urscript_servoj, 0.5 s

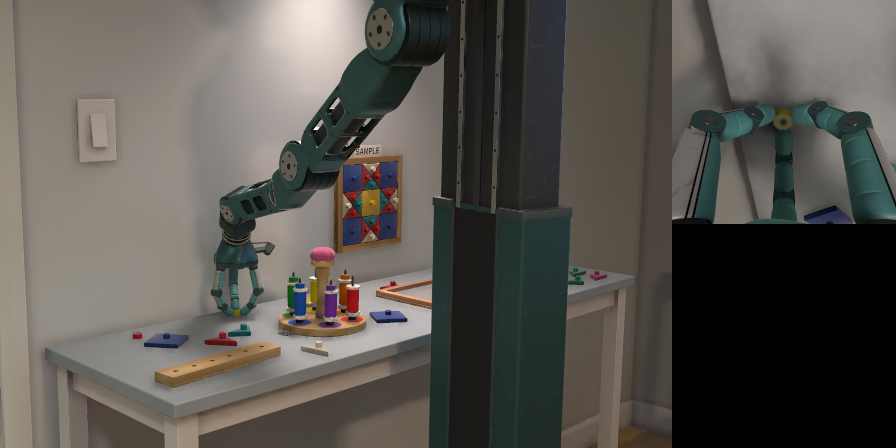R joints 85 43 32 -23 -41 -143, 106 -569 15, 0 0 -100, 31 95 0, 19, tips 0 -19 151, 15 9 151, -16 9 151. Torso joints 696. Base. Camera 916 1154 481, -52 -84 -15, -85 52 1
servoj([1.4756, 0.7529, 0.5671, -0.4081, -0.7078, -2.4984])
rq_move(222)
set_thumb([0.000, -0.019, 0.151])
set_index([0.015, 0.009, 0.151])
set_middle([-0.016, 0.009, 0.151])
set_torso([0.696])
set_base([0.000, 0.000, 0.0000])

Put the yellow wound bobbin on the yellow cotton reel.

servoj([1.4747, 0.7627, 0.5457, -0.4144, -0.6972, -2.4896])
rq_move(207)
set_thumb([0.000, -0.022, 0.152])
set_index([0.020, 0.012, 0.152])
set_middle([-0.019, 0.011, 0.152])
set_base([0.000, 0.000, -0.0002])
